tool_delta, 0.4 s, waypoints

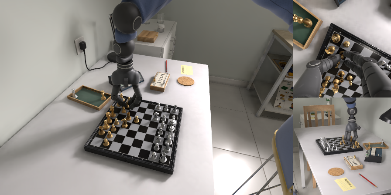R -68 486 572, 1 100 0, 99 -1 14, 7, tips 0 -14 177, 15 13 178, -15 19 178. Camera 532, 2 62 79, 100 -4 0

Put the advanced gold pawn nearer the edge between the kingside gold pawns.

R500500500500500500502t500498500i500502500m500500500
